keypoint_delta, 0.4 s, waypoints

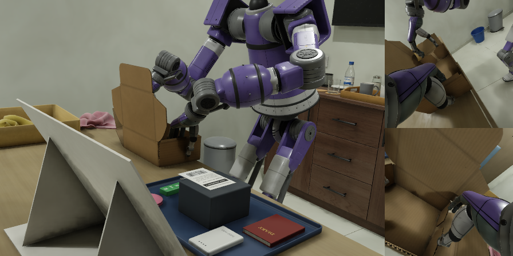R -158 329 1360, 0 100 0, -83 0 -56, 74, tips 15 2 125, 21 92 125, 4 91 125, -13 92 121. L -6 379 1186, -1 100 0, 60 0 -80, 16, tips 15 -32 123, 18 -64 125, 4 -64 125, -12 -64 121. Base. Camera 417, 1 25 97, 100 -4 0

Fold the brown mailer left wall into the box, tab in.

R500504500498499499505501504t500500500i500497501m500500500r500500500 L500481498504500495494499509t500504501i504496500m500495500r500498501 B500500500
